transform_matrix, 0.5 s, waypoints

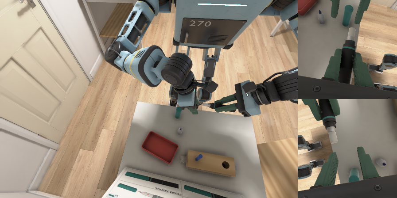R 492 -46 112, 1 43 -90, 100 -3 0, 36. L 476 43 111, 0 -69 -73, -100 0 0, 22. Base. Camera 788 -142 614, -51 -15 -85, -18 98 -6
right matrix: 0.026 1.000 0.014 0.492 0.902 -0.030 0.430 -0.046 0.431 0.002 -0.903 0.112; gripper: 0.036
left matrix: -0.003 -1.000 0.004 0.476 -0.727 -0.001 -0.687 0.043 0.687 -0.005 -0.727 0.111; gripper: 0.022
base: 0.000 0.000 0.000

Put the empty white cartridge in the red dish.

right matrix: 0.014 1.000 0.007 0.475 0.847 -0.015 0.531 -0.036 0.531 -0.002 -0.847 0.120
left matrix: -0.001 -1.000 0.000 0.476 -0.722 0.001 -0.692 0.043 0.692 -0.001 -0.722 0.111; gripper: 0.000
